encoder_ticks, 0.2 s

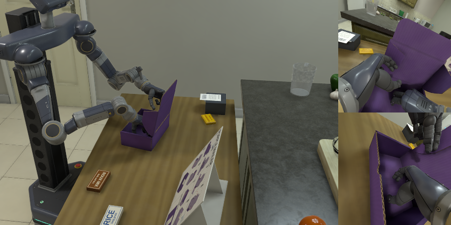R joints 31 50 -71 84 56 -65 -17, 521 -30 17, 2 -1 -100, 53 85 1, 54, tips 16 14 124, 23 84 126, 6 81 125, -10 40 67, -21 39 59. L joints 41 33 -67 105 14 -53 89, 577 53 145, 41 -74 -53, -88 -48 0, 35, tips 15 -21 124, 23 -72 125, 6 -71 125, -10 -41 66, -21 -39 59. Torso joints 492. Base. Camera 1213 -1364 1008, -33 80 -50, 92 38 0
2396,2615,1243,3008,2690,1313,1856,54,16,14,124,23,84,126,6,81,125,-10,40,67,-21,39,59,2518,2428,1291,3243,2207,1443,3064,35,15,-21,124,23,-72,125,6,-71,125,-10,-41,66,-21,-39,59,492,0,0,2048

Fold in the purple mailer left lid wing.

2394,2604,1231,2994,2680,1320,1851,61,16,10,125,25,90,125,6,82,125,-10,40,67,-21,39,59,2502,2446,1297,3221,2213,1452,3073,36,15,-21,124,23,-72,125,6,-73,126,-10,-41,66,-21,-39,59,491,0,0,2048
